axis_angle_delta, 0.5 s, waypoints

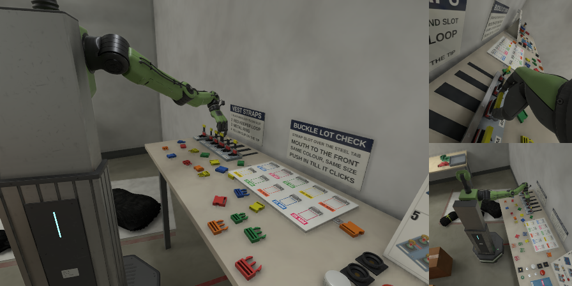R 378 -644 100, 2 -5 -100, -97 -24 -1, 24, tips 14 19 124, 14 72 125, 7 45 62, -10 43 56. Base. Camera -765 -328 439, 92 -22 -32, -23 -97 1

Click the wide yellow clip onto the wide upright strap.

position: 0.0 0.0 0.3; rotation: 0.26 -0.94 0.20 0.1; gripper: 0.9; thumb: 0.2 2.2 -0.5; index: 0.3 -2.1 -0.6; middle: 0.0 0.0 0.0; ring: 0.0 0.0 0.0
base: 0.0 0.0 0.0
